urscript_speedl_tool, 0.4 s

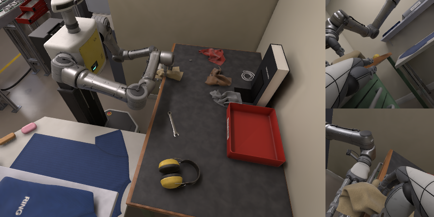R 17 880 1028, -7 100 1, 23 0 97, 46, tips 14 20 134, 25 82 135, 7 83 135, -11 82 131. L -58 1009 1061, 2 77 -64, -2 64 77, 38, tips 31 -105 101, 29 -152 108, 4 -166 110, -19 -157 105. Base. Camera 1820, -1 78 62, 100 1 0

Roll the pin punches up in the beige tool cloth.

speedl(in_tool([0.028, -0.003, 0.001, 0.00, 0.00, 0.00]), a=5) # right
rq_move(182) # right
set_thumb([-0.002, -0.014, 0.002]) # right
set_index([0.002, 0.007, 0.000]) # right
set_middle([0.000, 0.002, -0.001]) # right
set_ring([0.000, 0.000, 0.000]) # right
speedl(in_tool([0.001, -0.002, -0.002, 0.00, 0.00, 0.00]), a=5) # left
rq_move(161) # left
set_thumb([0.000, 0.000, 0.000]) # left
set_index([0.000, 0.000, 0.000]) # left
set_middle([0.000, 0.000, 0.000]) # left
set_ring([0.000, 0.000, 0.000]) # left
set_base([0.000, 0.000, 0.000])
